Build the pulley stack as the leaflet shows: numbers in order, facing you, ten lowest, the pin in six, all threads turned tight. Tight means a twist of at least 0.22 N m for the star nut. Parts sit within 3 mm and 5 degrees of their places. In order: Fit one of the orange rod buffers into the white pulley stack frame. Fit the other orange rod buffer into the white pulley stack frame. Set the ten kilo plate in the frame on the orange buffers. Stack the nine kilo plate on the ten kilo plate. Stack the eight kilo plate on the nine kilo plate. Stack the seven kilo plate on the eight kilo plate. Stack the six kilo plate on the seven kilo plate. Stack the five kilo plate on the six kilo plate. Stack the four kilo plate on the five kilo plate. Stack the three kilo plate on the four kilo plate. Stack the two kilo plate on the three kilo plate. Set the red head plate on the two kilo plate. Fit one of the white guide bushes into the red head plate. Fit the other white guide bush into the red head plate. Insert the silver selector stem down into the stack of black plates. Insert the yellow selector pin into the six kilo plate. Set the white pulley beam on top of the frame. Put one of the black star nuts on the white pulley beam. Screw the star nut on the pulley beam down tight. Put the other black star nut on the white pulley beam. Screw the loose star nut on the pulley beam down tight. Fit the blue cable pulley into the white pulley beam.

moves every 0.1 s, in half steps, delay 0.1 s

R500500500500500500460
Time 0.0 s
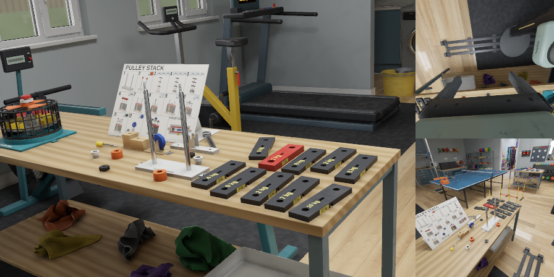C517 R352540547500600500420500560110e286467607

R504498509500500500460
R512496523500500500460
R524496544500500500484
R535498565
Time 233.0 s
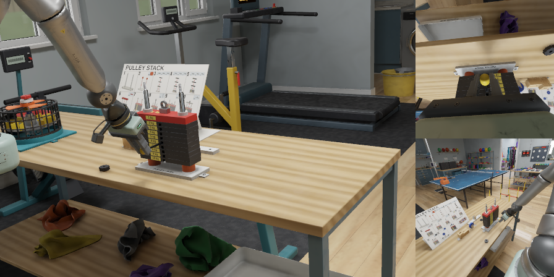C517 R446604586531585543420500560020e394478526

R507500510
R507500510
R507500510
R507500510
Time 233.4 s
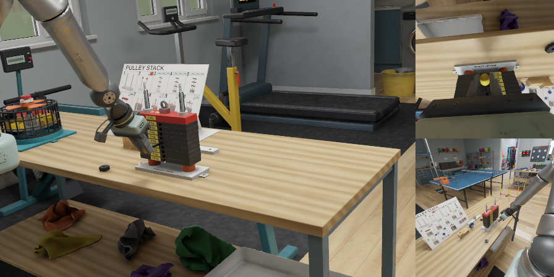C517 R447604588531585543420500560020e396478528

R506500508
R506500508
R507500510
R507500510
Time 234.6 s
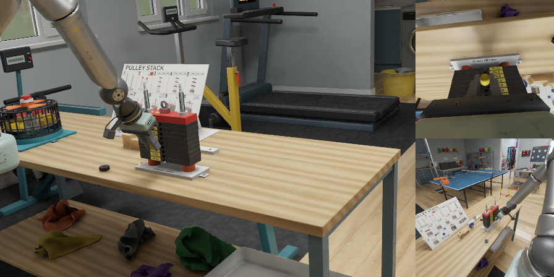C517 R452604594531585543420500560020e399479534

R507500510
R507500510
R506500508
R506500508
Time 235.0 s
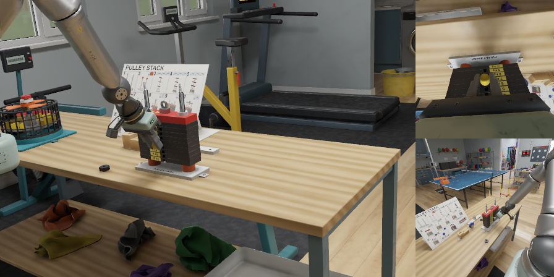C517 R453604596531585543420500559020e400479535

R507500510
R507500510
R506500508
R503498505
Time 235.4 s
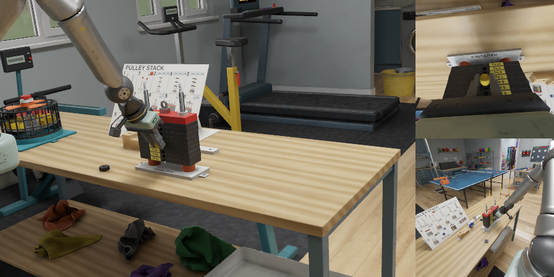C517 R455604598531585543420500560020e402480537

hold
hold
R500500500500500500500
hold
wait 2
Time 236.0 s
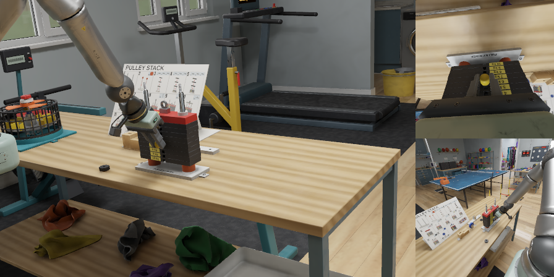C517 R455604598531585542420500560020e402479537

R500500500500500500532
R501500502
R504498503501500497500
hold
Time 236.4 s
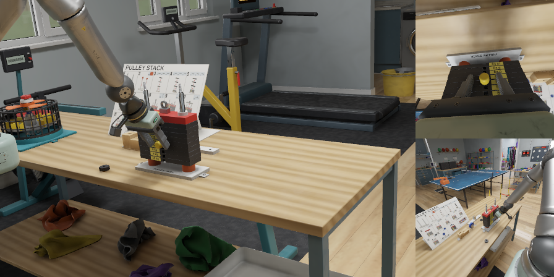C517 R455604599531585542420500560052e402479538

hold
hold
R494484492
R487466484
R481450476
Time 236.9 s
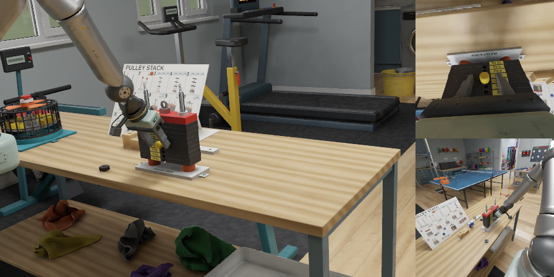C517 R455602598532585543420500560052e398477535

R481438471500506500500
R485424479499524503500
R494418492497544504500
R503426505496552504500
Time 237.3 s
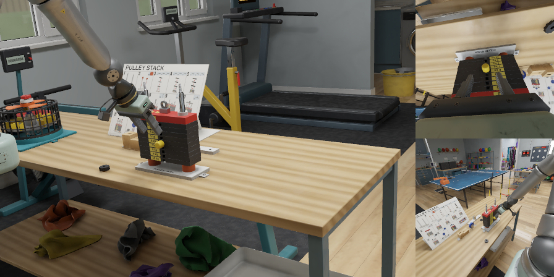C517 R451589593535585540425500566052e388468534

R507434510497554504500
R509442513499550503500
R512448519498544501500
R513452521498540501500e456480582
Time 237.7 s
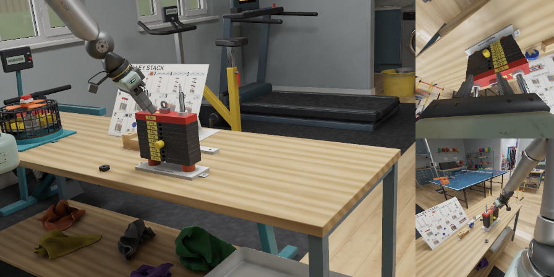C517 R452575595545587522456500590052e374453559

R513456522501538502500
R513460521499540503500
R516462532500546504500
R520460544499556507500
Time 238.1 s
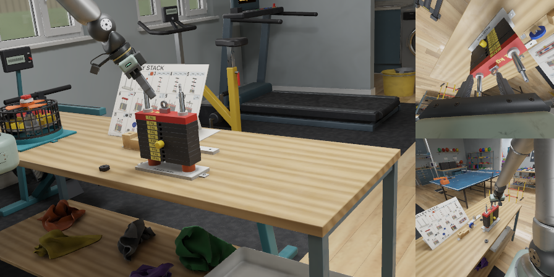C517 R455565599548587508485500599052e366450575

R522470549501562511500
R523484555503562514500
R524504562504560518500
R526520570508558521500
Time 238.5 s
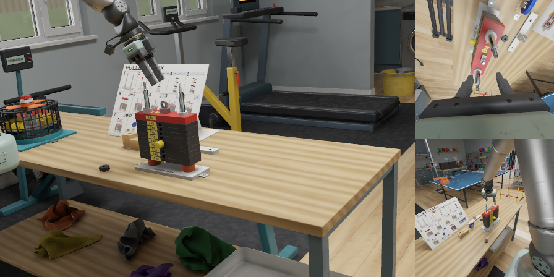C517 R460558609540591488529499596052e367453588

R529540580511544521500e574560550
R535560588512524519500
R537576587513510516500
R535586583513502516500
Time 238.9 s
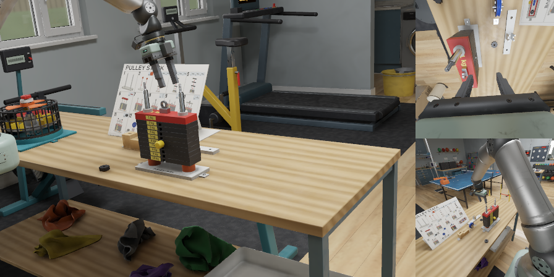C517 R467568629519597485559501580052e387471603

R531592576514500515500
R530598570513498513500
R526602561511498513500
R520604553511498513500
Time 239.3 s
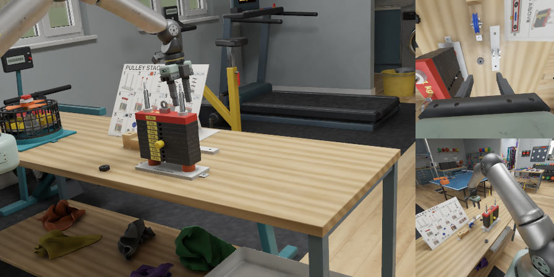C517 R474589645507600494560501580052e402491610

R517594538509500509500
R512578523507500505500
R504556513
R503534505
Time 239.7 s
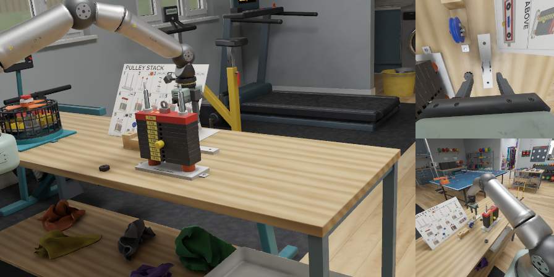C517 R477606652500600499560501580052e408505612

R501516502
hold
hold
hold
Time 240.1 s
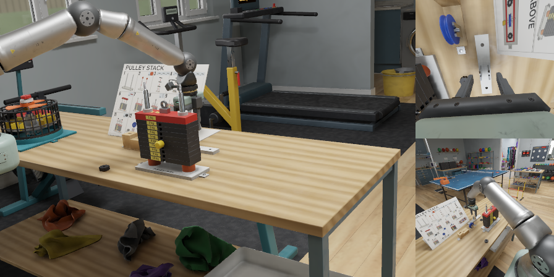C517 R477611653501600500560500580052e409508613

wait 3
R500514500
R500530500501500502500
R502544499
R502548499
